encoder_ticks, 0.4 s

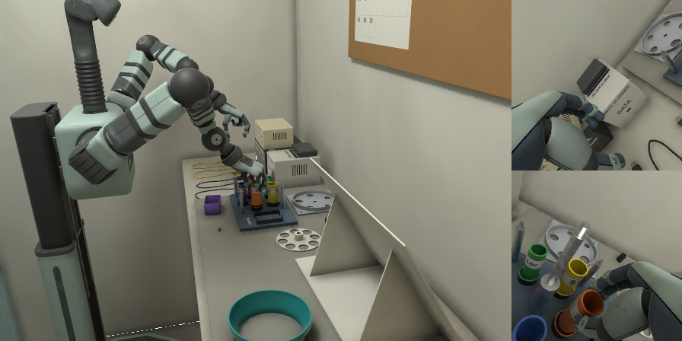R joints 127 17 58 122 66 19 39, 485 -76 106, 11 22 -97, 92 -38 2, 21, tips 12 21 104, 20 55 106, 5 54 105, -8 36 46. L joints 152 38 45 126 56 0 -11, 471 192 197, 1 0 -100, -100 0 -1, 44, tips 12 -11 104, 20 -67 105, 5 -68 105, -8 -34 56. Torso joints 711. Base. Camera 280 -1307 620, 16 92 -35, 98 -18 -5
3495,2237,2712,3438,2801,2262,2491,21,12,21,104,20,55,106,5,54,105,-8,36,46,3778,2485,2566,3478,2686,2050,1928,44,12,-11,104,20,-67,105,5,-68,105,-8,-34,56,711,0,0,2048

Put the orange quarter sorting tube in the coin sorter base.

3471,2227,2696,3436,2791,2291,2499,6,15,34,101,19,47,103,5,50,104,-8,36,46,3778,2485,2566,3478,2686,2050,1928,44,12,-11,104,20,-67,105,5,-68,105,-8,-34,56,711,0,0,2048
